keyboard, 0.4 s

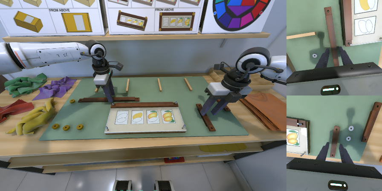R 314 385 264, 0 100 0, 100 0 3, 43. L -184 400 381, 0 100 0, 2 0 -100, 43. Base. Head 0 46. Camera 443, 0 72 70, 100 0 0

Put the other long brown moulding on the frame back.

L> d1 f18
